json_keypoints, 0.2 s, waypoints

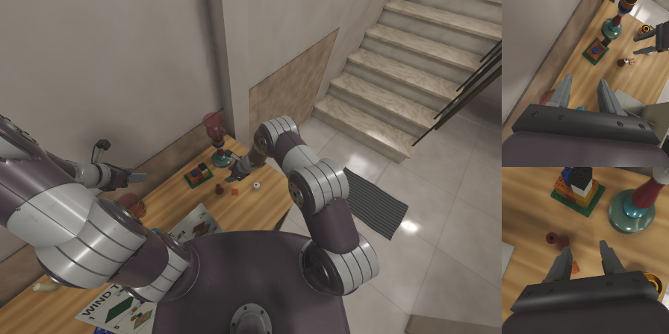R 480 85 86, 17 54 -82, 97 -25 3, 52. L 361 387 306, 50 -21 -84, -39 -92 -1, 48. Base. Camera 12 0 892, 53 -2 -85, -3 -100 0
{"right": {"points": [459.9, 20.0, 184.5, 445.5, 94.0, 84.3, 515.4, 75.6, 86.8]}, "left": {"points": [300.8, 412.4, 407.1, 347.7, 356.0, 306.2, 374.6, 418.9, 306.7]}, "base": [0.0, 0.0, 0.000]}

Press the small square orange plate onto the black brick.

{"right": {"points": [445.7, 6.4, 166.3, 419.3, 78.3, 67.1, 491.0, 69.8, 68.1]}, "left": {"points": [300.7, 412.8, 406.9, 347.7, 356.3, 306.0, 374.6, 419.2, 306.5]}}
